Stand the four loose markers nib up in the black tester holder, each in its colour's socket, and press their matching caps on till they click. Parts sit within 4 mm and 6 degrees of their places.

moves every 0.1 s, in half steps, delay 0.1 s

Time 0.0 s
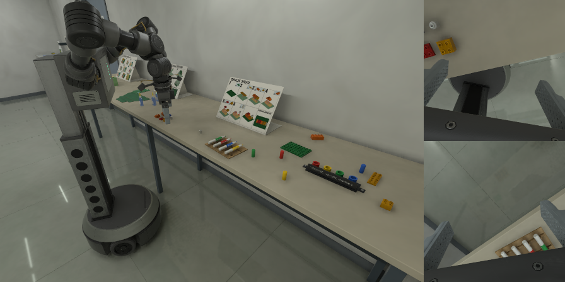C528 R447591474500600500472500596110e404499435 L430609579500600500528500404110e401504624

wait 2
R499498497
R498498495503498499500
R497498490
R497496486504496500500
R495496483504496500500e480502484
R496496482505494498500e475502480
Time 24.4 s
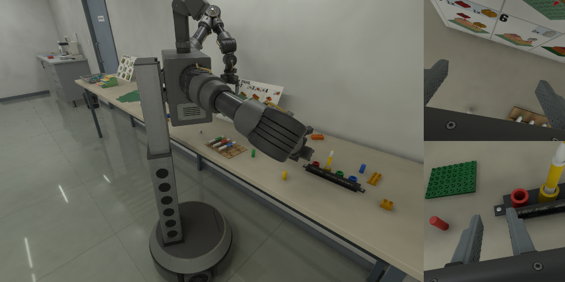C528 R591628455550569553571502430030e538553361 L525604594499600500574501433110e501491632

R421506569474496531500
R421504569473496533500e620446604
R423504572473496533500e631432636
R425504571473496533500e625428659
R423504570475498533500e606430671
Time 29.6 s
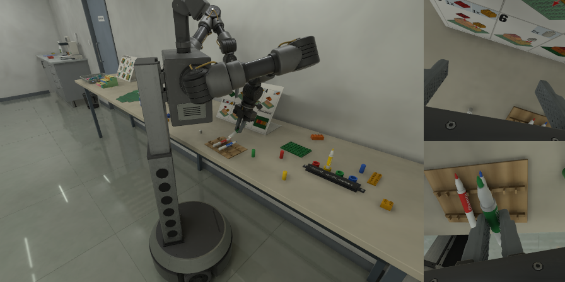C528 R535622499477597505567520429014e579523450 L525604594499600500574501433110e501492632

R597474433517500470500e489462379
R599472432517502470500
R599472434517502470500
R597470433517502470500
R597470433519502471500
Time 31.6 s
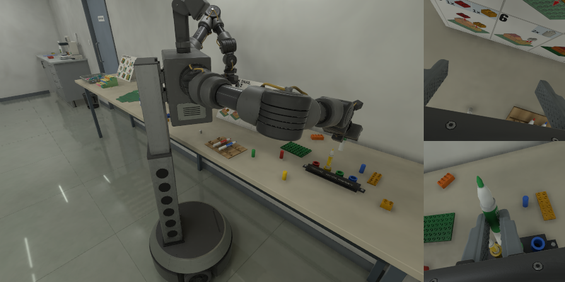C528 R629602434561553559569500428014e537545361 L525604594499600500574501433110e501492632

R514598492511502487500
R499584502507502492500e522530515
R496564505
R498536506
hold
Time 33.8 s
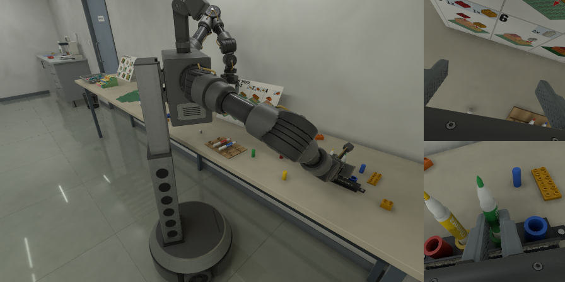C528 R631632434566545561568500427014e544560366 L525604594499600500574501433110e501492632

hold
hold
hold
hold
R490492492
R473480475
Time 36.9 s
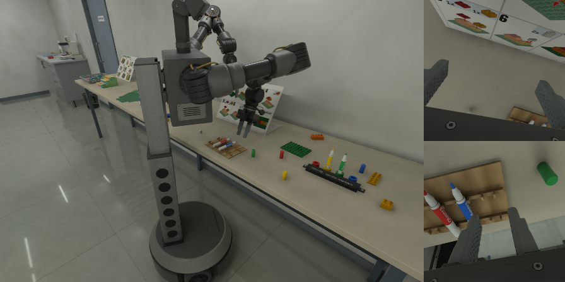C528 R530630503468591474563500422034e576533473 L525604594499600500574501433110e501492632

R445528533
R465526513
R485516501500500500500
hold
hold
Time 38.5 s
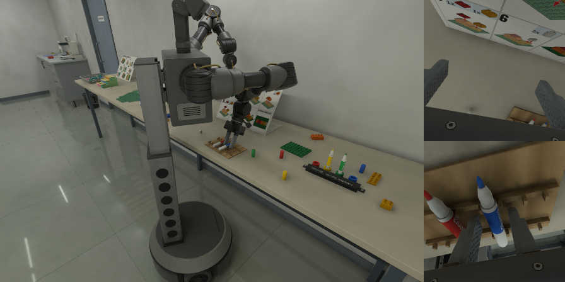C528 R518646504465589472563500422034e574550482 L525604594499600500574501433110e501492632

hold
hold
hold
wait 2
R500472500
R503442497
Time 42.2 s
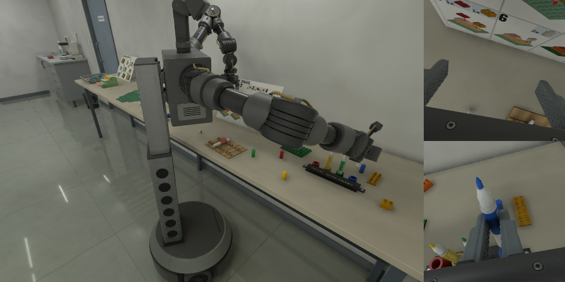C528 R640616424565546561568500427014e542553364 L525604593499600500574501433110e501492632

R497538508
R499514504
hold
hold
hold
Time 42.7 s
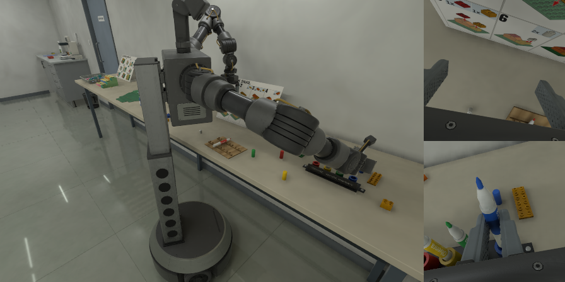C528 R640621425565546561568500427014e543555365 L525604594499600500574501433110e501491632

hold
R501500503
hold
R499500502
hold
hold
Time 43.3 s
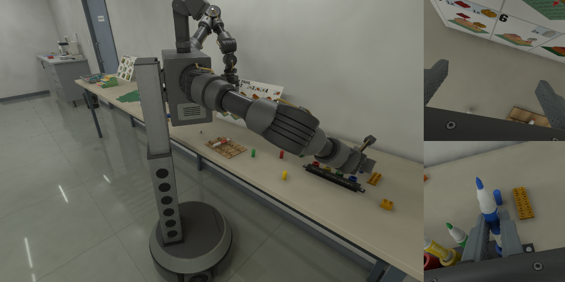C528 R640621425565546561568500427014e544555365 L525604594499600500574501433110e501491632

hold
R500508500
R500518500
R500528500
R500532500
R500534500
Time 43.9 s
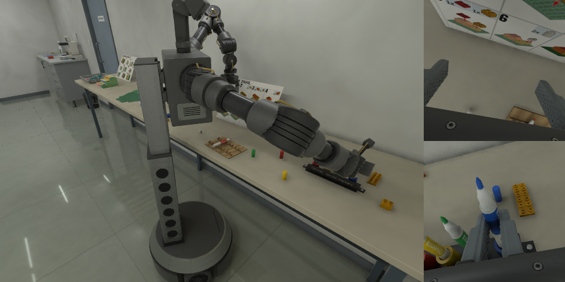C528 R640626425565546561568500427014e545557367 L525604594499600500574501433110e501491632

R499534502
R499532502
R500528500
R500516500
hold
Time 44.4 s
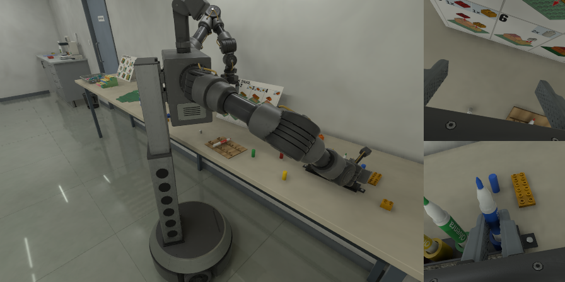C528 R640633425565546561568500427014e547561369 L525604594499600500574501433110e501491632

hold
R500502500500500500520
hold
hold
R499498502
R490490492
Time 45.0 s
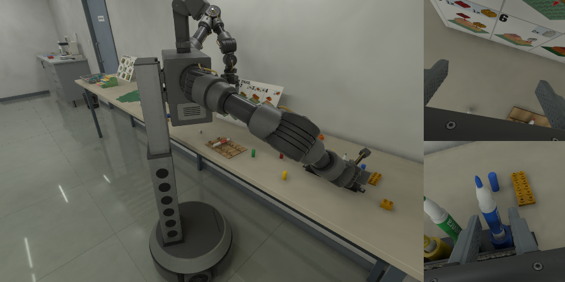C528 R640633425565546561568500427034e547561369 L525604594499600500574501433110e501492632

R471478474
R445470471499500502500
R417470489495500507500
R405476521488500515500
R406492553479500522500e470466478
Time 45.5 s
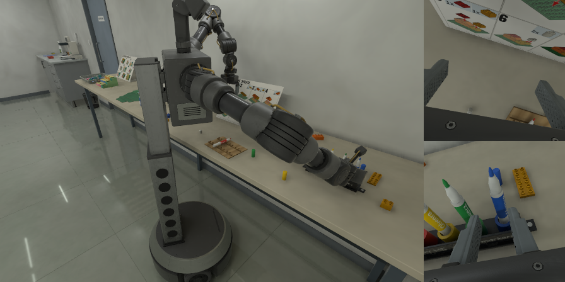C528 R625627422563551559568501426034e535555360 L525603593499600500574501433110e501492632

R412502576475500527500e501470498
R415510586472500530500
R414510583471500532500
R413508581471500532500
R411508580471502532500
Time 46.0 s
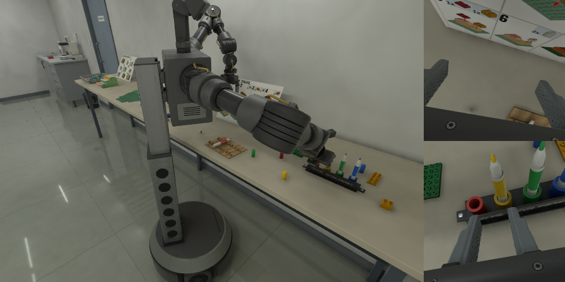C528 R604629442548576544567501426034e540549363 L525604594499600500574501433110e501491632

R412508583469502533500e611454592
R415506582469502533500e620442619 Le499502502
R415506582469502533500e620434642
R413506579471502532500
R411502580471502532500
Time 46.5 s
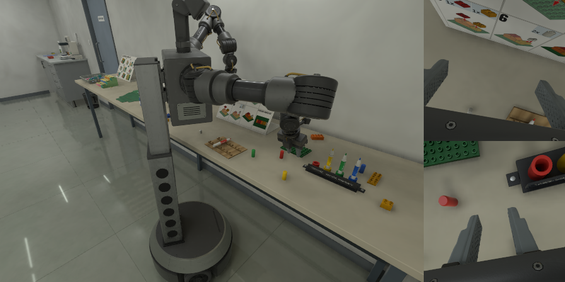C528 R584630460527593525566501425034e567537391 L525604594499600500574501433110e501492632

R410502578471502534500
R409504580469502533500
R411502580471502534500e538474680
R408502583471502534500
R411500580471502532500
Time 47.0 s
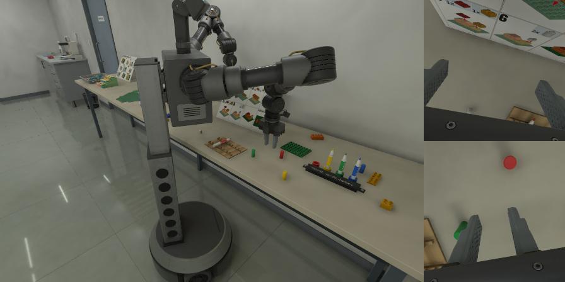C528 R560631481498600498564500424034e580529434 L525604594499600500574501433110e501492632

R409500580473502533500
R409498580473502533500
R410498578473502533500
R409498580473502533500
R411496580475502533500e464534621
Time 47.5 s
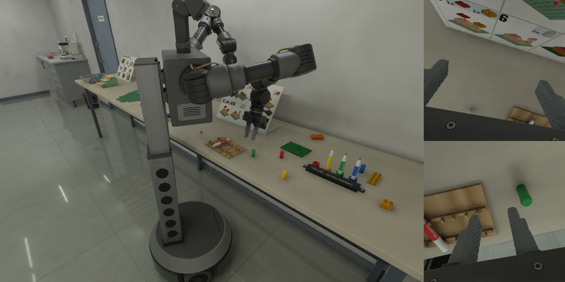C528 R538631501470592475563500422034e578534469 L525604594499600500574501433110e501492632

R412500578479502528500
R414506573484502522500
R424516555491500514500
R442526530495500507500
R464526510
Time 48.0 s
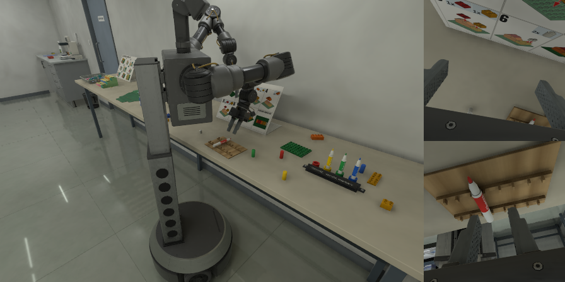C528 R519632517456582464563500422034e569544491 L525604594499600500574501433110e501492632

R485516501
hold
hold
hold
hold
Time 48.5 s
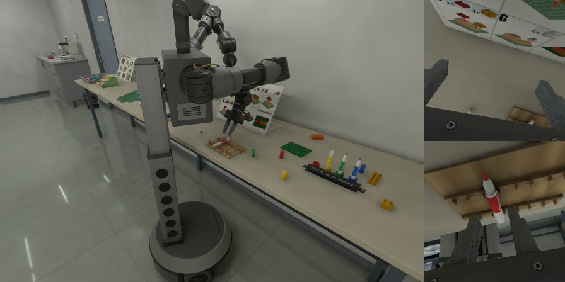C528 R516635517455582464562500422034e568546492 L525604594499600500574501433110e501492632

hold
hold
R501500498
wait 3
R486526486
R472550477
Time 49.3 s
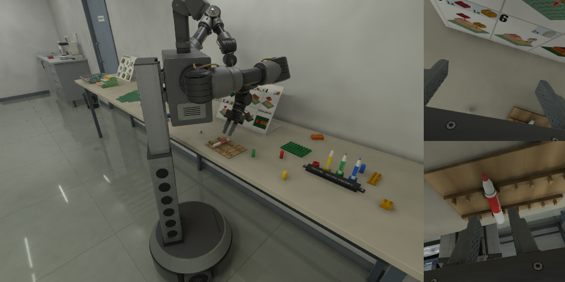C528 R516635517455582464562500422034e569547491 L525604594499600500574501433110e501492632

R467558473
R473546480
R483528487
hold
hold
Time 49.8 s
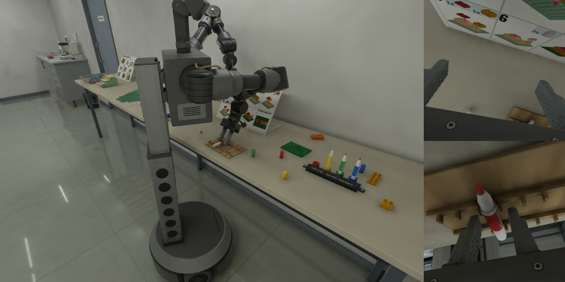C528 R510646512455582464562500422034e568556491 L525604594499600500574501433110e501492632

R501500498500500500466
hold
hold
hold
hold
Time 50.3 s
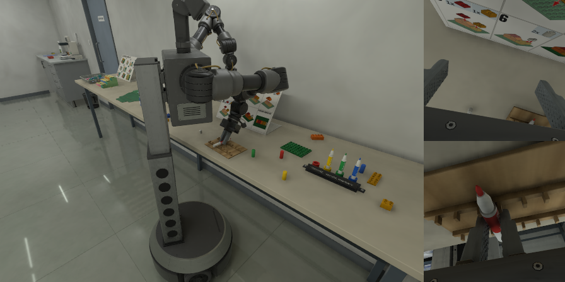C528 R510646512455582464562500422014e568556491 L525604594499600500574501433110e501492632

hold
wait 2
R500474500
R503444497
R522422487504504495500
R544420473509506488500e530420443
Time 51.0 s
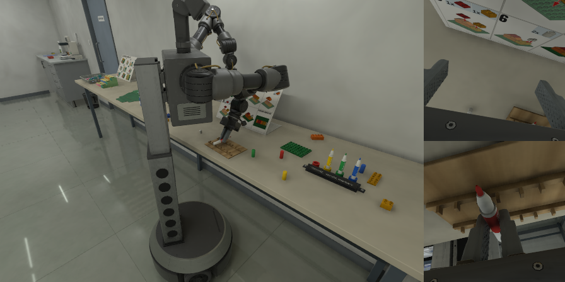C528 R511639512456582465562500422014e571550488 L525604594499600500574501433110e501492632

R567436463516512480500e537420416
R579458454518514475500e534432406
R584474452519516471500e530446402
R586478453520516469500e520450405
R587478455520516469500
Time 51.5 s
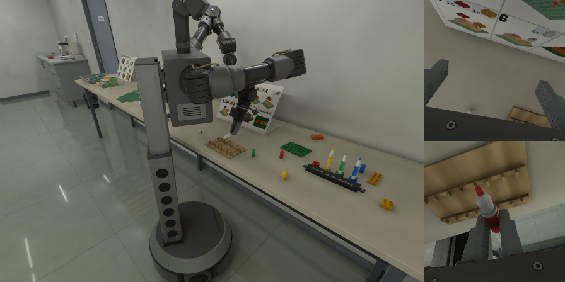C528 R531626501473595484552500415014e578533465 L525604594499600500574501433110e501492632

R587478455518518468500
R587478453517518466500
R588476451515516465500
R586476451515516465500
R586476451515516465500
